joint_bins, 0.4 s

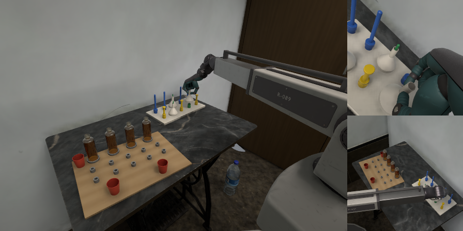R joints 11 89 251 28 -67 -43, 836 -52 102, -11 9 -99, 88 48 -5, 0, tips 18 35 104, 19 59 104, 7 32 73, -8 29 68, -16 31 59. Torso joints 561. Base. Camera -5 488 499, 78 -40 -48, -45 -89 1

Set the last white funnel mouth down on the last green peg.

128 118 129 130 137 123 1 128 128 128 128 128 128 128 128 128 128 128 128 128 128 128 128 128 128 128
